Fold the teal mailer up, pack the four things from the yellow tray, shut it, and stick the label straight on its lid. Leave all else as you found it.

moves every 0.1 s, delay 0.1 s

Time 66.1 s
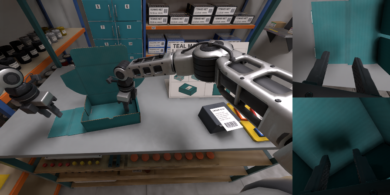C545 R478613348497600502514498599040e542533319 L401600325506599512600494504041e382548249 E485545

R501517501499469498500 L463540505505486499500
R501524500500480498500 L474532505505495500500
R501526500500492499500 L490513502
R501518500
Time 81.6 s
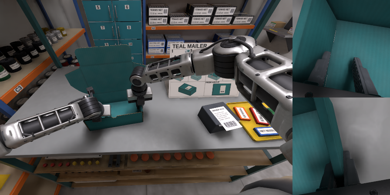C545 R492616351497599514598501520009e555532321 L443617342480582553598512517038e400560267 E485545

L495503499e499495503
L500492500494497497500
L503484501493497495500
L501485502495498496500
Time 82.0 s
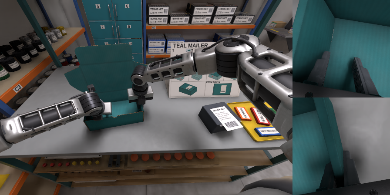C545 R493615350495599513598502521009e557531320 L445614341482586547598510518039e401557268 E485545

hold
hold
hold
R505504501 L494503500503499503500
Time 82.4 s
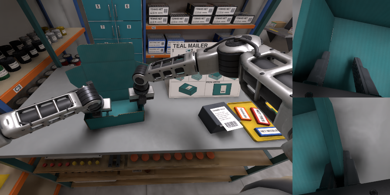C545 R493615351494599513598503521009e558531320 L446612342485588545598508518039e401556269 E485545

R505505501 L491508499505499504500
R506504501 L486507498504499505500
R508503502 L481504498502499504500
R511503503 L478503498501498504500
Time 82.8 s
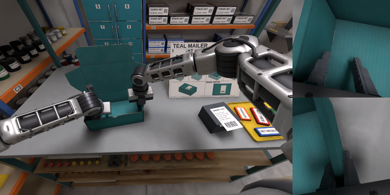C545 R493616350496599513598501521009e557531320 L445614341483585550598509518038e400558267 E485545

R513503504 L476504497
L478511498
L482519498
L484527499
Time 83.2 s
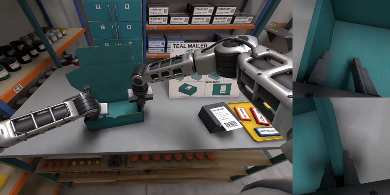C545 R493616351497599514598501520009e556531320 L442614341482584552598510518038e398558266 E485545

L484533498
L483531497
hold
hold
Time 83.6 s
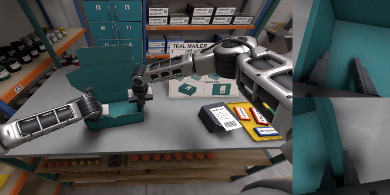C545 R493616351497599514598501520009e556532321 L441616342479583552597513518037e399559267 E485545

hold
hold
R510503505 L489519499
R509503505 L495510500e499500499
R507503505 L500503501e501498502
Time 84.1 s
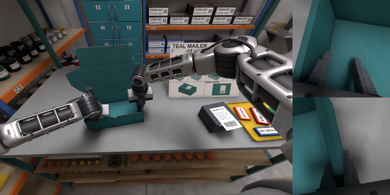C545 R493616351497599514598501520009e556532321 L442616341479583551597514518038e400559267 E485545

R506502504 L505497502500498498500
R505502503 L507490503497498496500
L508484504495498495500
L506488502496499496500
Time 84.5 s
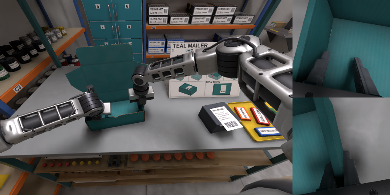C545 R494615351497599514598500521009e557531320 L444614341481586547597511519040e401557268 E485545

hold
hold
hold
L500481501493500496500
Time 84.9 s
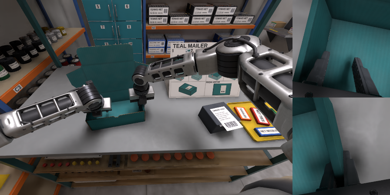C545 R494616351497599514598500520009e557531320 L445612342483588544598509520040e401556269 E485545

L500461501486500493500
R501502499 L499455500485501491500
R501502498500499500500 L495460496486504492500
R501502497500498500500 L483469490490510494500
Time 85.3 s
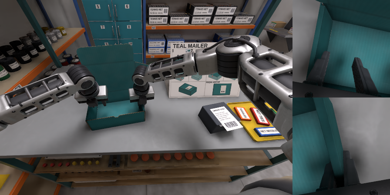C545 R494616351497599514598500520009e557531320 L445599342491595530598503518040e401550272 E485545

R501502497500497500500 L472478483495515495500e473487480
R500501497500497500500 L464486478498518495500e467489470
R500501497500497500500 L462488477500520495500
R500501498 L461489476501521496500
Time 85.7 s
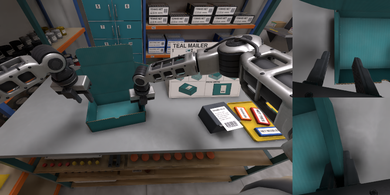C545 R495615350496599514597500523009e558531320 L435588335505598521600496498040e391543265 E485545

L464490477500520496500
L478494486500513498500
L492499496
hold
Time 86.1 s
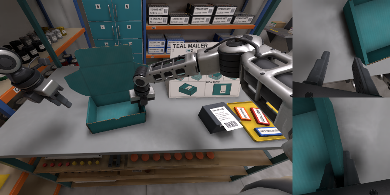C545 R495616349496599513597500525009e559531320 L420583326515597519595491471040e381541251 E485545

hold
R500501500500500500540 L500500500
R500501500500500500540
R500501500500500500540
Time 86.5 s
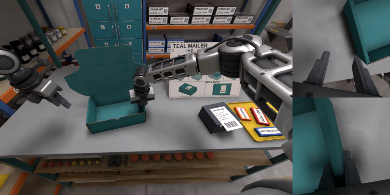C545 R495616349496599513597500525027e558531320 L420584326515597519595491471040e381541251 E485545

R500500500500500500524
hold
hold
R500496500
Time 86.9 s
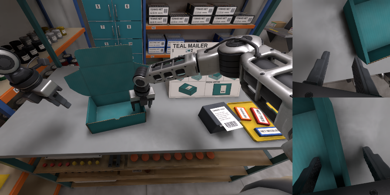C545 R495616349496599513597500525073e558531320 L420584326515597519595491471040e381541251 E485545

R501476501
R502455501500501500500e509474499 Le500500500
R506449500e512469498
R513455498500502500500
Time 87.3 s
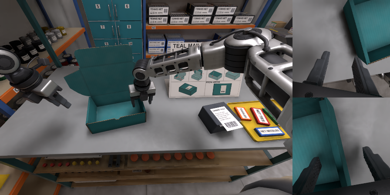C545 R495606349496599514597500524073e561525320 L420584326515597519595491471040e381541251 E485545

R534473496501504500500
R555490494502505499500
R566499492503506499500 L501500500
R567500491503507500500e558496474
